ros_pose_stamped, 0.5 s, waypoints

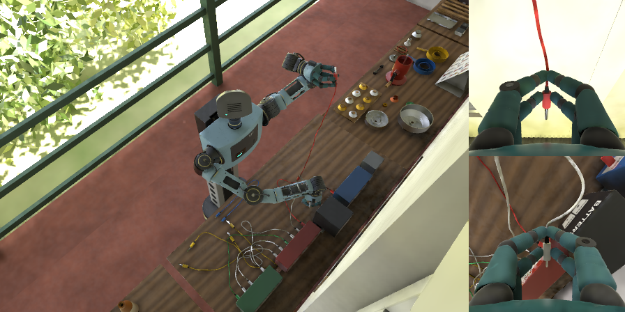R 511 82 976, -4 6 -100, 82 57 0, 0, tips 19 -6 130, 19 7 131, -19 12 131, -19 -12 131. L 353 293 1591, 99 0 16, 0 100 0, 0, tips 19 5 130, 19 -4 131, -19 -12 131, -19 12 131. Base. Camera 780 -662 2594, -40 35 -85, 71 70 -5
right_pose: {position: {x: 0.5111, y: 0.0815, z: 0.9756}, orientation: {x: -0.462, y: -0.886, z: -0.016, w: 0.030}}
right_gripper: {position: 0.0000}
right_thumb: {thumb_x: 0.0190, thumb_y: -0.0063, thumb_z: 0.1295}
right_index: {index_x: 0.0186, index_y: 0.0066, index_z: 0.1308}
right_middle: {middle_x: -0.0186, middle_y: 0.0122, middle_z: 0.1308}
right_ring: {ring_x: -0.0186, ring_y: -0.0125, ring_z: 0.1309}
left_pose: {position: {x: 0.3526, y: 0.2927, z: 1.5915}, orientation: {x: -0.003, y: 0.649, z: -0.001, w: 0.761}}
left_gripper: {position: 0.0000}
left_thumb: {thumb_x: 0.0189, thumb_y: 0.0052, thumb_z: 0.1296}
left_index: {index_x: 0.0186, index_y: -0.0045, index_z: 0.1306}
left_middle: {middle_x: -0.0186, middle_y: -0.0122, middle_z: 0.1308}
left_ring: {ring_x: -0.0186, ring_y: 0.0118, ring_z: 0.1307}
base: {forward: 0.0000, left: 0.0000, turn_left: 0.000}

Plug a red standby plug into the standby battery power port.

right_pose: {position: {x: 0.4901, y: 0.1030, z: 0.8856}, orientation: {x: -0.613, y: -0.789, z: -0.023, w: 0.034}}
right_thumb: {thumb_x: 0.0190, thumb_y: -0.0049, thumb_z: 0.1290}
right_index: {index_x: 0.0186, index_y: 0.0028, index_z: 0.1292}
right_middle: {middle_x: -0.0186, middle_y: 0.0069, middle_z: 0.1286}
right_ring: {ring_x: -0.0186, ring_y: -0.0074, ring_z: 0.1288}
left_pose: {position: {x: 0.3297, y: 0.2675, z: 1.5895}, orientation: {x: -0.001, y: 0.649, z: 0.000, w: 0.760}}
left_thumb: {thumb_x: 0.0188, thumb_y: -0.0127, thumb_z: 0.1190}
left_index: {index_x: 0.0186, index_y: 0.0241, index_z: 0.1102}
left_middle: {middle_x: -0.0186, middle_y: 0.0190, middle_z: 0.1119}
left_ring: {ring_x: -0.0186, ring_y: -0.0198, ring_z: 0.1120}
base: {forward: 0.0000, left: 0.0003, turn_left: 0.000}
